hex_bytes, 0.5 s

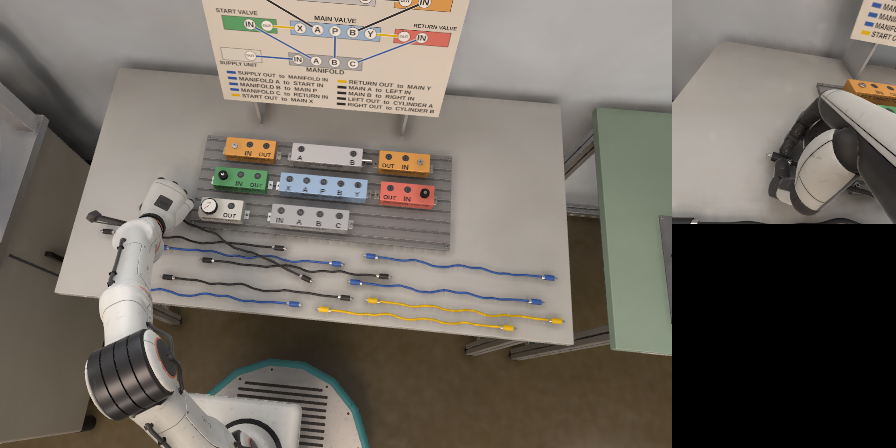R -482 1226 470, -37 91 16, 40 0 92, 0, tips 25 49 154, 26 76 156, 9 65 88, -14 62 78, -32 60 71. Base. Camera 1230, 0 95 32, 100 0 0

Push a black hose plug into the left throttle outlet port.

800800800800800800FFF7F07888347E487484E8017FD8118087F88137FF806806800800800
